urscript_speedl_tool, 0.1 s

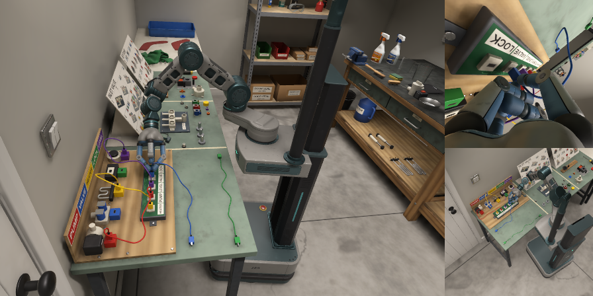R -223 752 858, 12 62 -78, 11 -79 -61, 0, tips 0 21 128, 9 0 156, 0 -19 96, -9 0 156. Base. Camera 834, 5 59 80, 100 -8 0

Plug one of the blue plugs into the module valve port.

speedl(in_tool([0.003, -0.016, 0.016, 0.00, 0.00, 0.00]), a=5)
rq_move(255)
set_thumb([0.000, 0.000, 0.000])
set_index([-0.022, 0.000, -0.008])
set_middle([0.000, 0.000, 0.000])
set_ring([0.022, 0.000, -0.013])
set_base([0.000, 0.000, 0.00])
